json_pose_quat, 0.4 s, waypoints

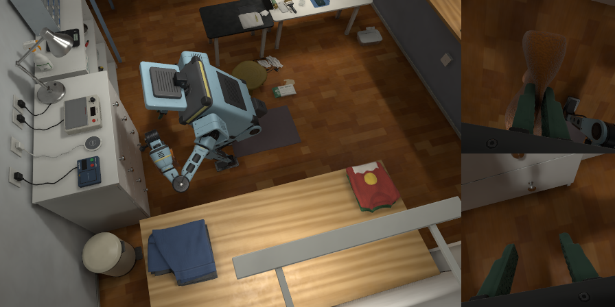R 432 -175 511, 47 0 -88, 0 -100 0, 52. L 442 230 683, -1 1 -100, 1 -100 -1, 9. Base. Camera 208 1154 2414, -10 -43 -90, -97 23 -1
{"right": {"position": [0.432, -0.175, 0.511], "rotation": [0.002, -0.970, -0.001, -0.244], "gripper": 0.052}, "left": {"position": [0.442, 0.230, 0.683], "rotation": [0.003, -1.000, -0.003, 0.003], "gripper": 0.009}, "base": [0.000, 0.000, 0.000]}

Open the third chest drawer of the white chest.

{"right": {"position": [0.471, -0.170, 0.482], "rotation": [0.002, -0.945, 0.000, -0.328]}, "left": {"position": [0.467, 0.218, 0.704], "rotation": [0.003, -1.000, 0.001, 0.003], "gripper": 0.005}}
